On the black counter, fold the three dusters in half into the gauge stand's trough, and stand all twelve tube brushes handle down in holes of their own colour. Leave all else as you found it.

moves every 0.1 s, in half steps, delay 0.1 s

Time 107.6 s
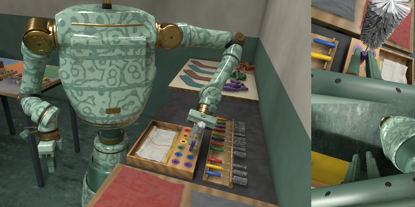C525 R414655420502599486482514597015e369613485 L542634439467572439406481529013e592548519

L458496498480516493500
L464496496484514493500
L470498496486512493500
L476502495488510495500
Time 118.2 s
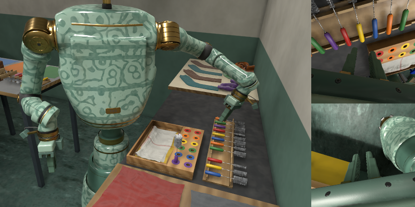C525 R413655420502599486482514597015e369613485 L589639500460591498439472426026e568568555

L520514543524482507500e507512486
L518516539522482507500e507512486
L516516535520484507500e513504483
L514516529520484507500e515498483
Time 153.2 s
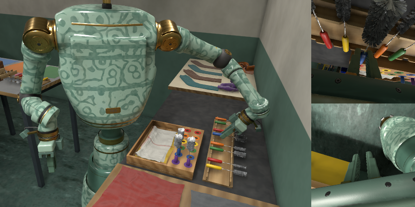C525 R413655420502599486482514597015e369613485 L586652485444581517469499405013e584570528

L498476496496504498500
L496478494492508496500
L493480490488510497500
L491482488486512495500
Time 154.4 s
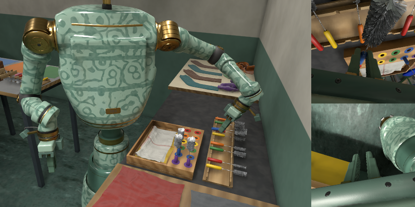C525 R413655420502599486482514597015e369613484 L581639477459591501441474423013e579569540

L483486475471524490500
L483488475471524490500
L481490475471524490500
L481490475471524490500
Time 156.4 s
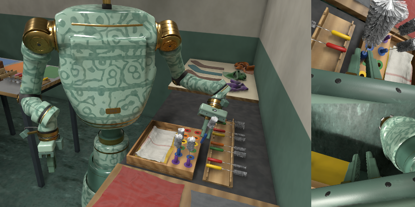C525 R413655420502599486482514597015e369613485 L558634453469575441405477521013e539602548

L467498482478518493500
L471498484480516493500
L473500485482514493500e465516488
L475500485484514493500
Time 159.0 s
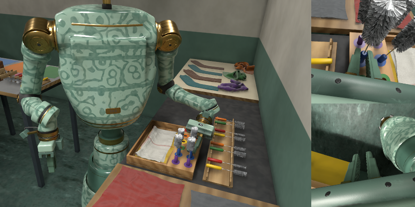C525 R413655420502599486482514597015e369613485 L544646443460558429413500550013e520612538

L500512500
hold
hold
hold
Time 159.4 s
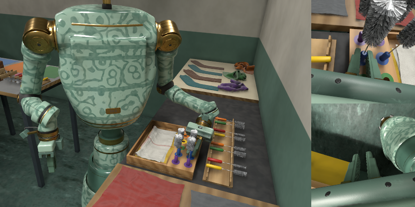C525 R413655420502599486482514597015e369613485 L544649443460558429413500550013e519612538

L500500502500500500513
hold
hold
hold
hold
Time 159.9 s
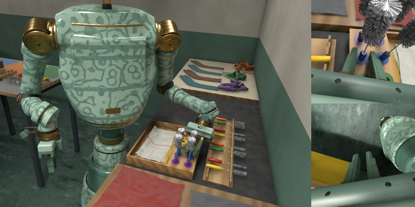C525 R413655420502599486482514597015e369613485 L544649443460558429413500550026e519612538

hold
hold
hold
hold
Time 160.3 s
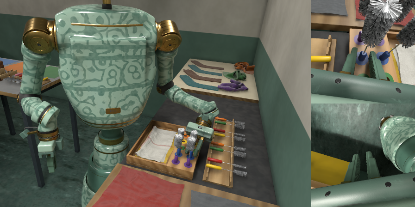C525 R413655420502599486482514597015e369613485 L544649443460558429413500550026e519612538

hold
hold
L504494506
L507488514
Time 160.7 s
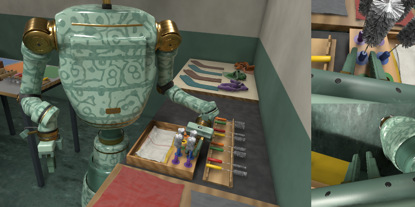C525 R413655420502599486482514597015e369613485 L544649443460558429413500550026e519612538

L511482521
L513478527e505488520
L515478525
L515480523
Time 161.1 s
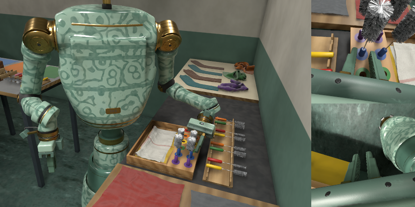C525 R413655420502599486482514597015e369613485 L546645448460558429413500550026e520610541

L515482519
L515484513502500500500
L517488509504496502500
L519490509508494504500
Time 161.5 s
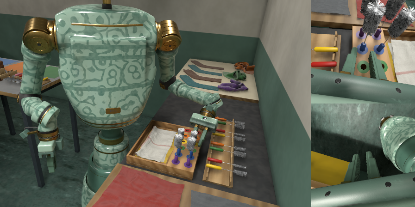C525 R413655420502599486482514597015e369613485 L549641452460558429413500549026e523607545

L519490509512490505500
L521490509514488505500
L522490507516486505500
L524490507518484507500
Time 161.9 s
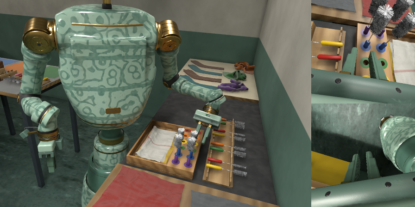C525 R413655420502599486482514597015e369613485 L553640454462562431410494544026e528605547

L524492507523482509500
L524492507525480509500e536488502
L524492505525478509500
L524494505526478509500
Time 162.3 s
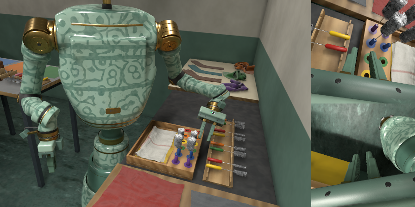C525 R413655420502599486482514597015e369613485 L558638455466570437407483531026e535602549

L524494507527478511500
L524494507529478510500
L524496505529476510500
L522496505529476510500
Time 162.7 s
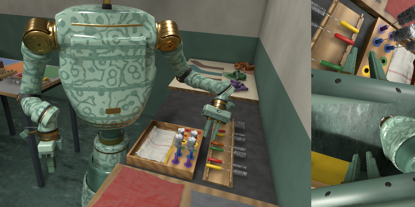C525 R413655420502599486482514597015e369613485 L564636457471580448405471508026e546597549

L520496507529476510500
L520498507529476510500e551472485
L518498507527478511500
L516498505525480511500
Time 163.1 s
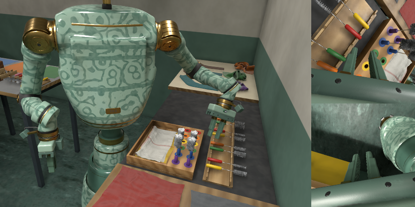C525 R413655420502599486482514597015e369613485 L568636458472588461408464484026e557591547

L516498505525480509500
L514500507523480509500
L512502507523482509500
L512502507523482509500
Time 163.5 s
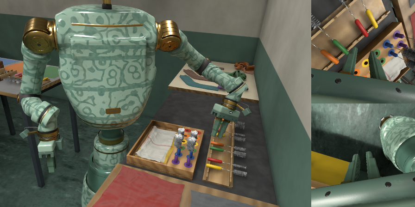C525 R413655420502599486482514597015e369613485 L571636459471591471414462467026e567584544

L512504507525480509500
L512506507525480509500
L512506507525480509500e529476474
L512506507525480511500
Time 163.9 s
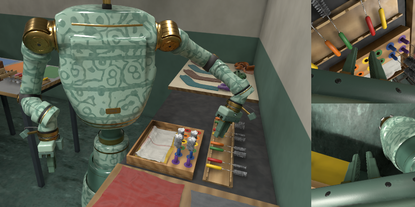C525 R413655420502599486482514597015e369613485 L574637461467593485424464446026e575578539

L510508507525480511500
L510510507525480509500
L510510507525480509500
L510510507525480509500
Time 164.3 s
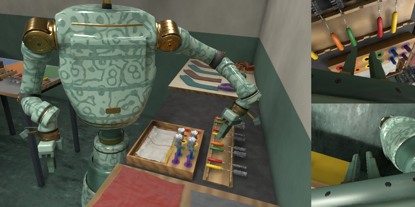C525 R413655420502599486482514597015e369613485 L577639462462592495434469431026e581572533

L508512508523480509500
L508512506523482509500
L508512506522482507500
L506514506520482507500
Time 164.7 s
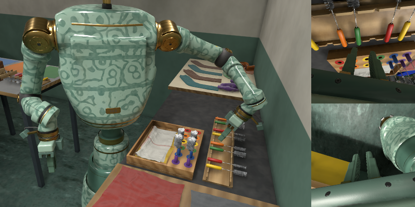C525 R413655420502599486482514597015e369613485 L579642464455589507449480416026e585568526

L504516506518484507500
L502516504516486507500
L502516502514488505500
L500516502514488505500
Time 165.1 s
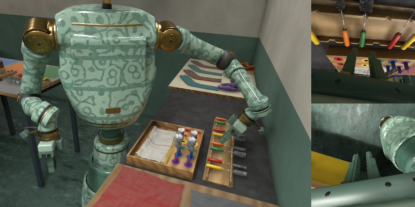C525 R413655420502599486482514597015e369613485 L580645465449585513460490409026e586570521

L500520502512490503500
L498524502510492503500
L498526502508494502500
L500526500504496502500
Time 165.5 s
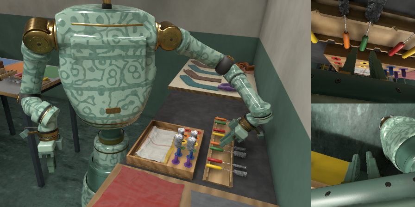C525 R413655420502599486482514597015e369613485 L580649465444581517468498405026e585575517

L500526500
L498524500500500500500
L498522502
L500520502
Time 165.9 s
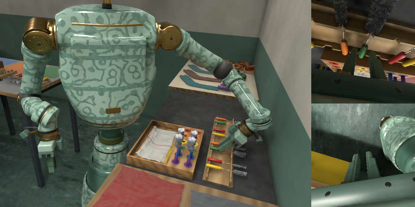C525 R413655420502599486482514597015e369613485 L580655465443580518469499405026e583580515

L502514500
L500510500
hold
hold
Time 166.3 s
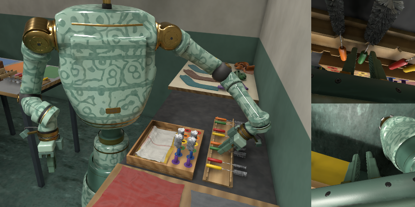C525 R413655420502599486482514597015e369613485 L580658465443580518469499405026e582582514

hold
L500498500500500500495
hold
L500500500500500500495
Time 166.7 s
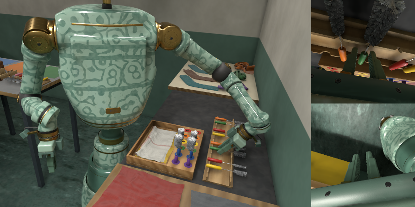C525 R413655420502599486482514597015e369613485 L580659465443581518469499405025e582582514

hold
L500500500500500500495
hold
L500498500500500500496
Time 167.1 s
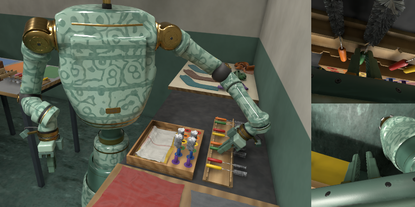C525 R413655420502599486482514597015e369613485 L580659465443581518469499405013e582582514

hold
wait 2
L500492500
L500484500
L500474500
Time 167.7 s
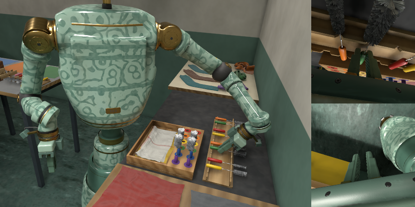C525 R413655420502599486482514597015e369613485 L580658465443581518469499405013e582582514

L500468500e509482512
L500468500e509482510
L498472500e507482510
L498474500498502500500
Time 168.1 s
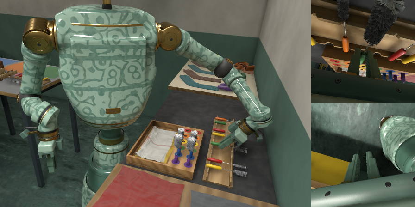C525 R413655420502599486482514597015e369613485 L580652465444581518469499405013e584578516

L498478500496504498500
L498478500492506496500
L498480500488510497500
L496480500486512495500
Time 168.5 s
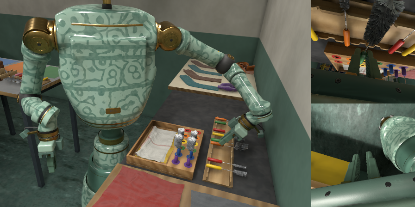C525 R413655420502599486482514597015e369613485 L580647465446583516466496406013e585573518

L494480500484514495500
L494482500482516493500
L494482500480518493500
L492484500475520491500e496484532
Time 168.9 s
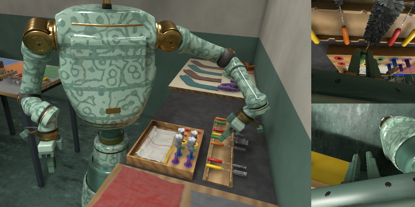C525 R413655420502599486482514597015e369613485 L579643465452587511455486412013e587568523

L492484500475520491500e488498539
L490484501474520491500e480510543
L490486499474522491500
L490486501473524489500
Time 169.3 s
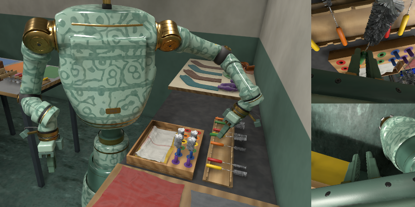C525 R413655420502599486482514597015e369613485 L577639465459591500441474423013e584566531

L490488501471524490500
L488488501471522490500
L486488499471522490500
L486490499471524490500
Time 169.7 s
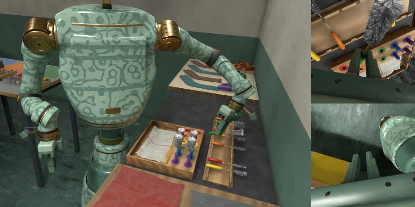C525 R413655420502599486482514597015e369613485 L575637465466593488427465441013e577572540

L486492499471524490500
L486494501473522489500
L484494501473522489500
L484494499475520491500e449536525
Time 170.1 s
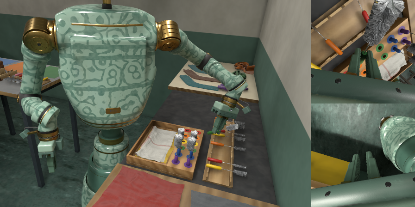C525 R413655420502599486482514597015e369613485 L572635465470592474415462463013e567579548

L482496499477520491500
L482498499477520491500
L478498499475518491500
L472498500475518491500
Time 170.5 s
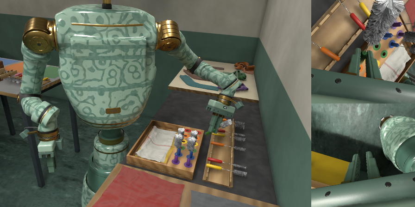C525 R413655420502599486482514597015e369613485 L568634465472588462409463483013e557586552

L468498500475520491500
L464498498475522491500
L462498498474522491500
L458498498474522491500e430526508
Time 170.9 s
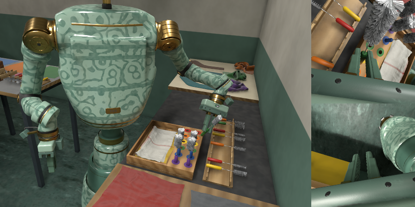C525 R413655420502599486482514597015e369613485 L561634464471582451405469503013e545591555

L456498498474520491500
L456498496475520491500
L456498496475520491500
L458498496477520491500
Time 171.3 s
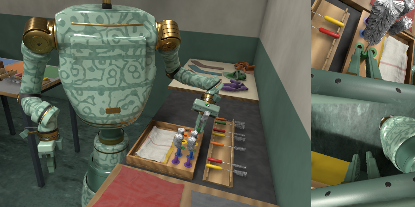C525 R413655420502599486482514597015e369613485 L553634464469575441405477521013e530596557

L460498498477518491500
L462500496480518493500e452512497
L464500496482516493500
L470498494484514495500
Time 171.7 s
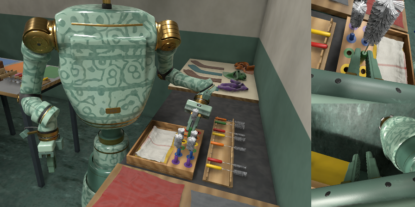C525 R413655420502599486482514597015e369613485 L543634463464566434408489538013e519598557

L474500493486512495500
L480504493488510497500
L484508493490508497500
L487516491492506496500
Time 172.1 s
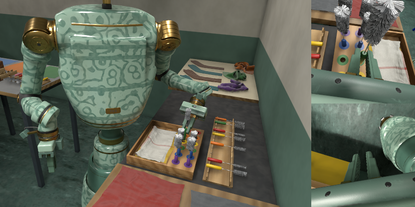C525 R413655420502599486482514597015e369613485 L538634461461560430412497547013e513600556

L489524491494506498500
L491522490
L496516494498502498500
L498508498
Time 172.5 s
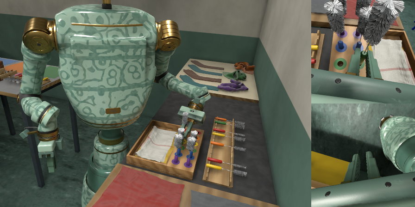C525 R413655420502599486482514597015e369613485 L536638459459558429413500550013e511602553

hold
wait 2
L500502500
L500506500502500500500
L500510500
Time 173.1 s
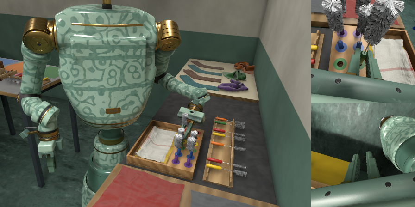C525 R413655420502599486482514597015e369613485 L536639459460558429413501550013e510602552

L500514500e493506490
L500516500e491508490
L500516500e494506492
L500516502e496504494
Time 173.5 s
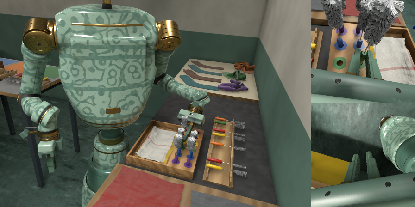C525 R413655420502599486482514597015e369613485 L536642459460558429413500550013e509603551

L500518502e496504492
L500520500e496506492
L500520500e496506492
L500516500e498504494
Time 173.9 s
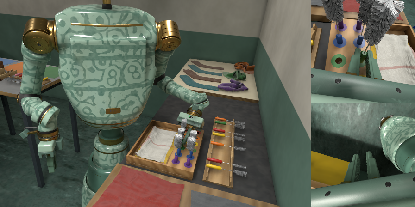C525 R413655420502599486482514597015e369613485 L536646459459558429413500550013e508604550

L500512500e498502494
Le500500496
hold
hold
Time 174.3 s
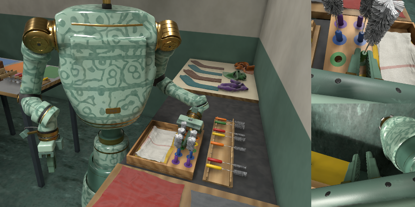C525 R413655420502599486482514597015e369613485 L536649459460558429413500550013e507605549

hold
L500500502500500500513
hold
hold
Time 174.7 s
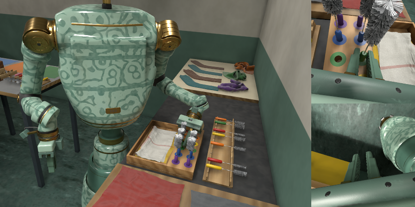C525 R413655420502599486482514597015e369613485 L536649459460558430413500550015e507605549

hold
hold
hold
hold
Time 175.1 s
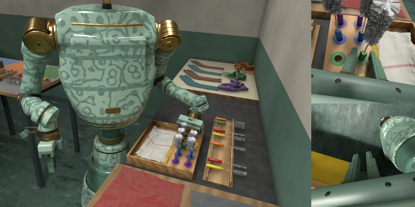C525 R413655420502599486482514597015e369613485 L536649459460558429413500550026e507605549

hold
hold
hold
hold
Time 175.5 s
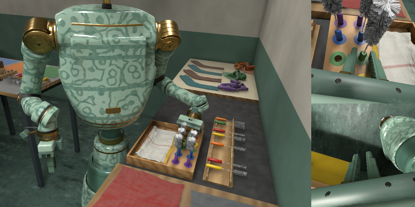C525 R413655420502599486482514597015e369613485 L536649459460558429413500550026e507605549

L502494504
L507488510
L511482519
L513478523
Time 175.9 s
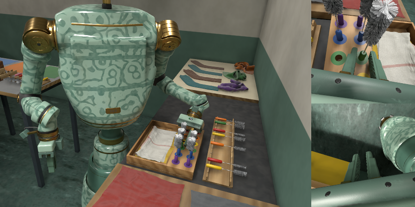C525 R413655420502599486482514597015e369613485 L536648460460558429413500550026e508604550

L513476525
L515480525
L517482525
L519484525502498502500e511488515
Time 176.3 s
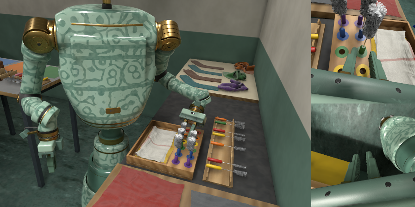C525 R413655420502599486482514597015e369613485 L539643465460558430413500550026e510600555

L521486525504496502500
L525488525506494504500
L529490526510492503500
L532490528514488505500
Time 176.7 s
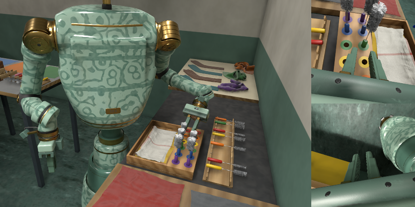C525 R413655420502599486482514597015e369613484 L544640471461560430412498548026e513597558

L533490526518486507500
L535492526520484507500
L537492526522482507500e527478515
L538492528523480509500
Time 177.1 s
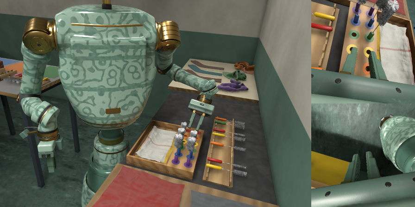C525 R413655420502599486482514597015e369613484 L551638477464567435408488538026e519592563

L540494528525478511500
L540494528527478511500
L540494528529478510500e541476510
L540494528529476510500e530488502
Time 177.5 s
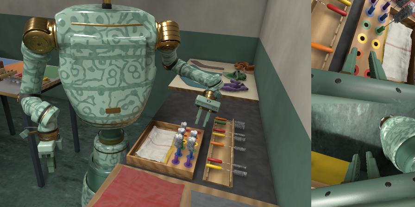C525 R413655420502599486482514597015e369613485 L559637483469576443405475520026e527586566

L540496528529476510500e530492498
L538496528529476510500e530496494
L538496528528478508500e530498492
L536498528528478508500e530496494
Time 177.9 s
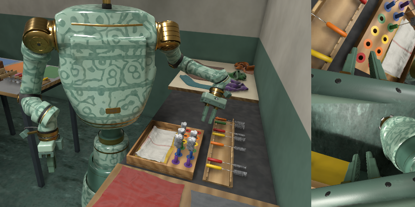C525 R413655420502599486482514597015e369613485 L568636489471584454406466496026e533584566

L534498528526478509500e532492494
L532498528527478511500e530492494
L530498528525480509500e534486494
L530502528523482509500e532486494
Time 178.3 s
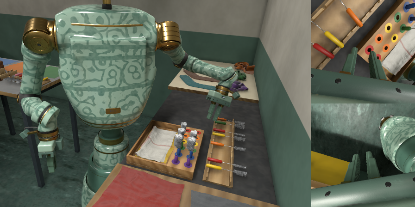C525 R413655420502599486482514597015e369613485 L575636495471590467411462474026e540582565

L528502531523482509500e528492493
L528502531525480509500e526496491
L530504532525480509500e526494491
L530506534525480509500e532486490
